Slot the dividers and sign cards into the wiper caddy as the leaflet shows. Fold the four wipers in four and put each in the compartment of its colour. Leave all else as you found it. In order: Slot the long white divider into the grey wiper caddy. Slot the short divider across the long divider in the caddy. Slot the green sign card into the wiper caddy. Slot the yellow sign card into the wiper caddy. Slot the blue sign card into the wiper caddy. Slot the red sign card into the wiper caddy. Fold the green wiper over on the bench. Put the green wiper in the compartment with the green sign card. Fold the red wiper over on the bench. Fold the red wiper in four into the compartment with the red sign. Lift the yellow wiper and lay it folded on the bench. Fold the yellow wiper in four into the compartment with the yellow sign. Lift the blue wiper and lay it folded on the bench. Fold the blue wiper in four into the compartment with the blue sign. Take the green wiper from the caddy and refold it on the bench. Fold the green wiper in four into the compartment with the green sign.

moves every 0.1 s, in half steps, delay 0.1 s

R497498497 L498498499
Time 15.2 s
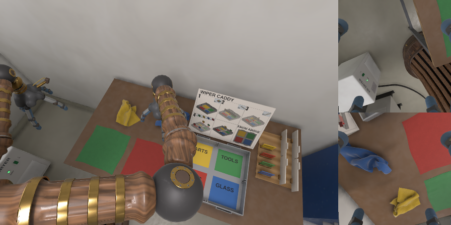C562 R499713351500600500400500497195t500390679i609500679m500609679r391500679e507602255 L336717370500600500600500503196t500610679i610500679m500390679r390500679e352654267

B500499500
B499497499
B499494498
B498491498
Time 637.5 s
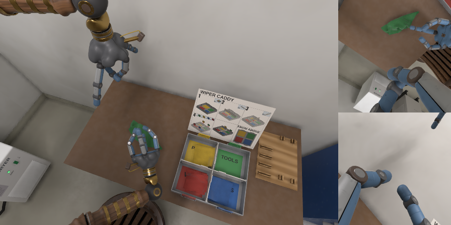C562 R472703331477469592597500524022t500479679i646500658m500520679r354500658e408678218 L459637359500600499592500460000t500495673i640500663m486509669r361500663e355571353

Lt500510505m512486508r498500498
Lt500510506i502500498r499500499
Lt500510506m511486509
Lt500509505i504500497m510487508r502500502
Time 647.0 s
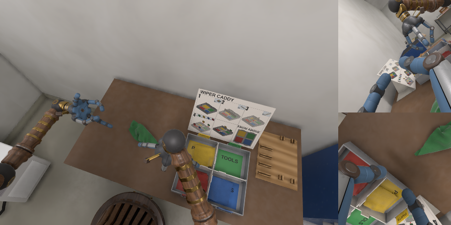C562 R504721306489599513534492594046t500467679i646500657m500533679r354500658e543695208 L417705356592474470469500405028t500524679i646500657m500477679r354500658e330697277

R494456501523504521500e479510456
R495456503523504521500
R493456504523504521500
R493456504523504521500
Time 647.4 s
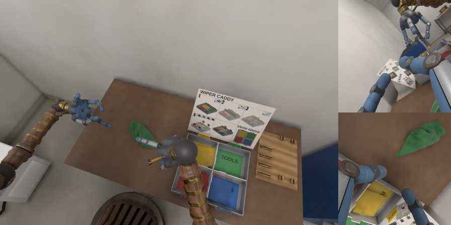C562 R502711308474592530539481590046t500467679i646500657m500533679r354500658e538697198 L417705356592474470469500405028t500524679i646500657m500477679r354500658e330697277

R493458504525504519500
R492458502525502521500
R492456502523502521500
R493458504523504521500e480500459
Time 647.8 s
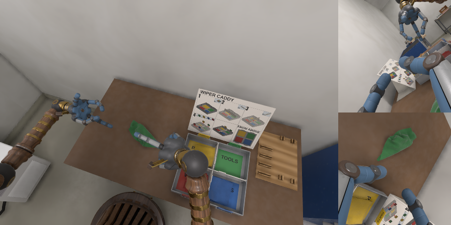C562 R500701310462580547545472584046t500467679i646500657m500533679r354500657e532699188 L417705356592474470469500405028t500524679i646500657m500477679r354500658e330697278

R491458504523504521500
R493458504525504521500
R493458504525504521500
R492458502523504521500
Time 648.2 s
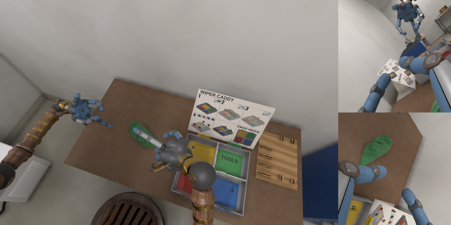C562 R498691312452563562553465577046t500467679i646500657m500533679r354500657e527698178 L417705356592474470469500405028t500524679i646500657m500477679r354500658e331697278

R493458504523504521500
R493458504525502521500
R493462504523502519500
R494468501518504516500
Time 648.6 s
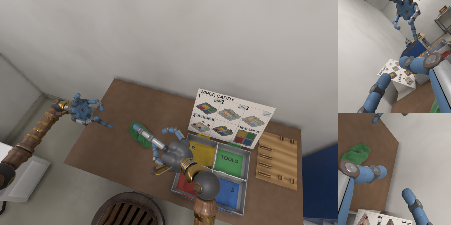C562 R496681314446543572561461569046t500467679i646500657m500533679r354500657e522698171 L417705356592474470469500405028t500524679i646500657m500477679r354500658e331697278

R496478501513502511500
R498486499510500506500
R498494499
hold
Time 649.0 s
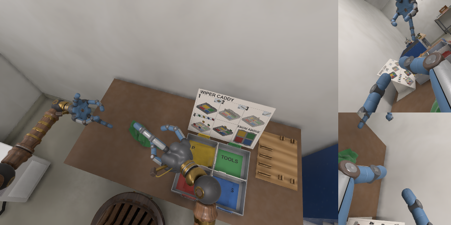C562 R495677314444535575564460566046t500467679i646500657m500533679r354500657e520698168 L417705356592474470469500405028t500524679i646500657m500477679r354500658e331697278

hold
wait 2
R499500496500500502500
R499502496
R497504497499500502500
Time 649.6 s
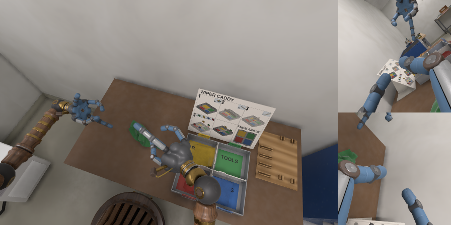C562 R495678314444534576564460566046t500467679i646500657m500533679r354500657e520698167 L417705356592474470469500405028t500524679i646500657m500477679r354500658e331697278

R495506497
R495506497499500502500e488506503
R495506497497500505500e482508504
R495508497e485506506
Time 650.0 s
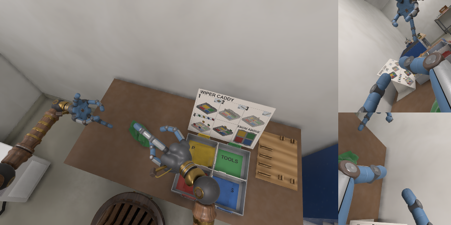C562 R494679314443534575565463566046t500467679i646500657m500533679r354500657e518698167 L417705356592474470469500405028t500524679i646500657m500477679r354500658e331697278

R493510497497500505500e482508504
R491510496497500505500e481508505
R491510496497500505500e479508505
R489512496497500507500e475508508
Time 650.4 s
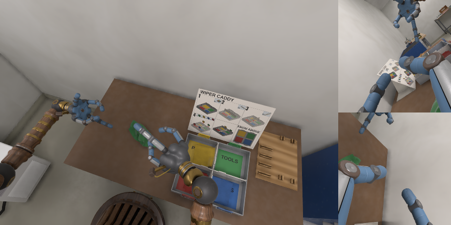C562 R492681314442534574566466567046t500467679i646500657m500533679r354500657e515699168 L417705356592474470469500405028t500524679i646500657m500477679r354500658e331697278

R489512498496498507500e478510509
R487510499496498507500e478510511
R485510499496500507500e474510510
R485512499497500507500e472510511
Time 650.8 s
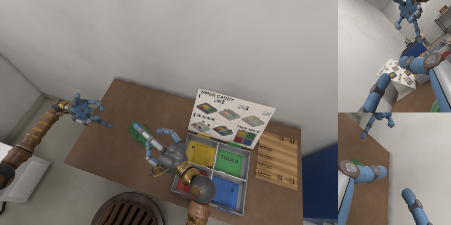C562 R489684314440532573568473568046t500467679i646500657m500533679r354500657e508701169 L417705356592474470469500405028t500524679i646500657m500477679r354500658e331697278

R485510499498498509500e471512515
R484508502496498509500e469512517
R484508502496498509500e470510519
R482508504498496509500e472510519
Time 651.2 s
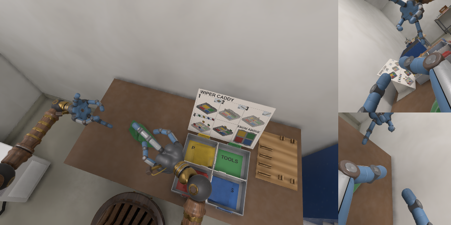C562 R485687315437530572569479569046t500467679i646500657m500533679r354500657e501703171 L417705356592474470469500405028t500524679i646500657m500477679r354500658e331697278

R483506506498496509500e470510521
R482506504498496509500e471510523
R481504507498496509500e471512523
R481500508498496509500e471512527
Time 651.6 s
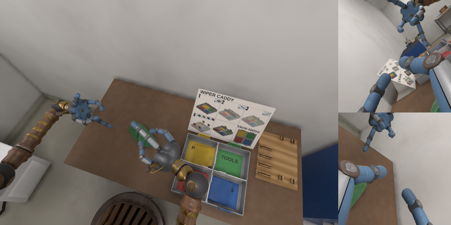C562 R481688316433526570568485571046t500467679i646500657m500533679r354500657e494705175 L417705356592474470469500405028t500524679i646500657m500477679r354500658e331697278

R481500508498496509500e472510529
R482498510499496506500e474510529
R484498512499496506500e476508530
R485496514500496508500e477508534
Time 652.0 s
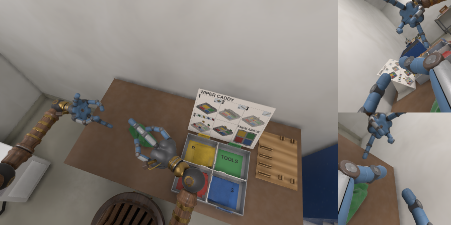C562 R476688319430523567567490573046t500467679i646500657m500533679r354500657e489707181 L417705356592474470469500405028t500524679i646500657m500477679r354500658e331697278

R484494512502494508500e480508536
R487492513501494506500e482508537
R489490515501494504500e484506539
R491492514501494504500e488506538
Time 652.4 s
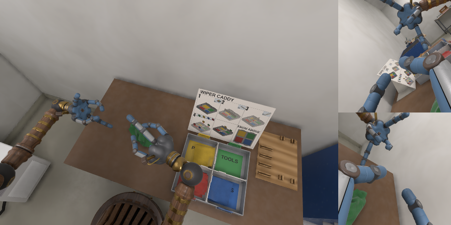C562 R473686323426519564564492576046t500467679i646500657m500533679r354500657e484709189 L417705356592474470469500405028t500524679i646500657m500477679r354500658e331697278

R491492514501494506500e490506537
R493490514501494504500e493504539
R495488514502492501500e497504540
R497488513502492501500e501504539
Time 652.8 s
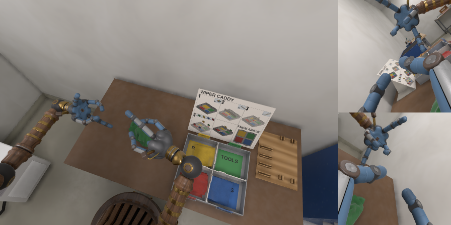C562 R471684327422516561560493579046t500467679i646500657m500533679r354500657e482710196 L417705356592474470469500405028t500524679i646500657m500477679r354500658e331697278

R499490513502494501500e502504536
R501490512502494501500e504502536 L501498498
R503490512500492502500e509502537
R505492511500492500500e511500537
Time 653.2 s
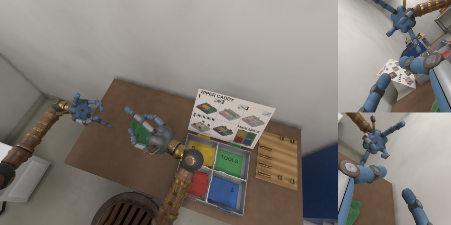C562 R470682330419514556556493583046t500467679i646500657m500533679r354500657e483710204 L417705356592474470469500405028t500524679i646500657m500477679r354500658e330697278

R506494509501494498500e514500532
R510496508501494498500e515500529 L501498496502502500500
R510496506500492498500e517500531 L501498496
R512496506499492496500 L501498498500500500500
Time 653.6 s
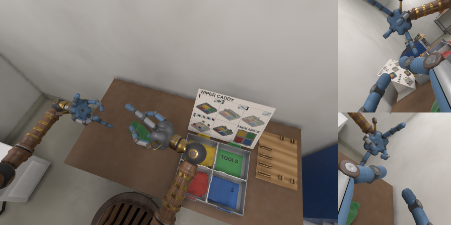C562 R472681332416515552551492586046t500467679i646500657m500533679r354500657e486710211 L417705356592474469468500405028t500524679i646500657m500477679r354500658e330697278

R513500503499492496500
R515502501499494496500
R516502500499494496500
R516504498499494496500
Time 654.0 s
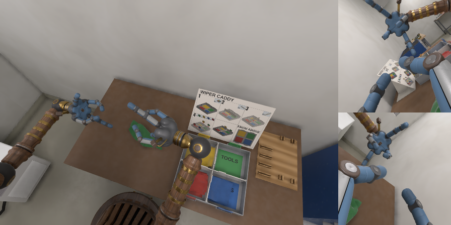C562 R475682333414518547546491588046t500467679i646500657m500533679r354500657e490710215 L417705356592474470469500405028t500524679i646500657m500477679r354500658e330697278

R518506496497494495500
R519508495497494495500e530498515
R521510495497492495500e534496513
R525514492496492493500e540496511
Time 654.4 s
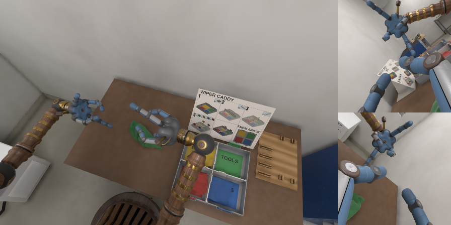C562 R478683333412522543542492590046t500467679i646500657m500533679r354500657e494709218 L417705356592474470469500405028t500524679i646500657m500477679r354500658e330697278

R528518489494492493500e539496509
R528516487494492493500e536496506
R522514489495494495500e532494505
R520514487495496495500e529496501
